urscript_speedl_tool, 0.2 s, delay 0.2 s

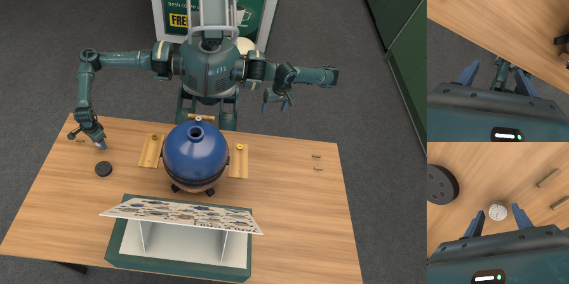R -480 1083 696, 0 100 -1, -81 1 59, 60. L 309 877 764, 0 100 -1, -98 0 -18, 78. Base. Camera 1879, 5 83 56, 100 -5 0

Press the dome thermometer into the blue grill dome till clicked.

speedl(in_tool([0.000, 0.000, 0.000, 0.00, 0.00, 0.00]), a=5) # right
rq_move(116) # right
speedl(in_tool([0.000, 0.000, 0.000, 0.00, 0.00, 0.00]), a=5) # left
rq_move(74) # left
set_base([0.000, 0.000, 0.00])
